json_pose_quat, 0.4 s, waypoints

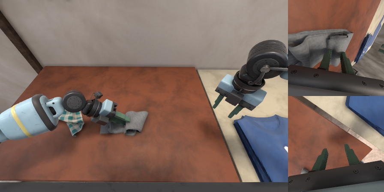R 433 -287 959, 0 0 -100, -71 -70 0, 46. L 441 81 861, -1 -76 -65, -1 -65 76, 26. Base. Head 0 50. Camera 175 0 1342, 64 0 -77, 0 -100 0
{"right": {"position": [0.433, -0.287, 0.959], "rotation": [0.001, 0.922, -0.386, -0.002], "gripper": 0.046}, "left": {"position": [0.441, 0.081, 0.861], "rotation": [0.415, 0.910, -0.005, -0.004], "gripper": 0.026}, "base": [0.000, 0.000, 0.000], "head": [-0.001, 0.872]}

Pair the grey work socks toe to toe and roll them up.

{"right": {"position": [0.433, -0.287, 0.960]}, "left": {"position": [0.443, 0.099, 0.914], "rotation": [0.260, 0.965, -0.002, -0.008], "gripper": 0.055}, "head": [-0.005, 0.875]}
